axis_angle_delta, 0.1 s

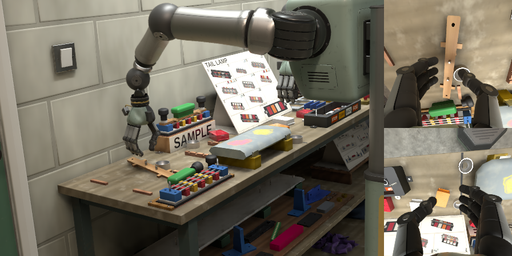R 410 -406 156, 1 0 -100, 0 100 0, 45, tips 0 -32 145, 23 31 146, 0 30 146, -23 30 147. L 661 159 75, 1 -1 -100, -25 -97 0, 40, tips 0 30 145, 23 -28 147, 0 -28 147, -23 -28 147. Base. Camera -564 1457 585, 60 -76 -25, -80 -60 -6

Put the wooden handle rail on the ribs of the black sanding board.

right position: 0.0 0.0 0.0; gripper: 4.5; thumb: 0.0 0.0 0.0; index: 0.0 0.0 0.0; middle: 0.0 0.1 0.0; ring: 0.0 0.1 0.0
left position: 0.0 -0.1 -1.1; rotation: -1.00 -0.01 0.00 0.9; gripper: 4.0; thumb: 0.0 0.0 0.0; index: 0.0 -0.1 0.0; middle: 0.0 0.1 0.0; ring: 0.0 0.0 0.0
base: 0.0 0.0 0.0
